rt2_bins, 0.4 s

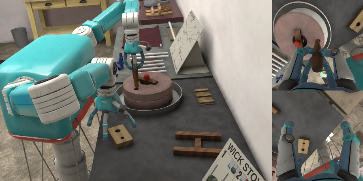R 293 -178 186, -1 0 -100, -100 -5 1, 126, tips 0 -79 120, 78 0 120, 0 79 120, -78 0 120. L 286 243 215, 0 -1 -100, 32 -95 1, 20, tips 0 15 122, 17 0 122, 0 -18 122, -16 0 122. Base. Camera 607 -1012 785, -22 85 -47, 97 21 -8

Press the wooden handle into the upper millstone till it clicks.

0 128 128 128 128 128 128 0 128 128 128 128 128 128 128 128 128 128 128 128 127 124 119 132 131 128 245 128 128 128 128 128 128 128 129 127 128 128 128 128 128 128
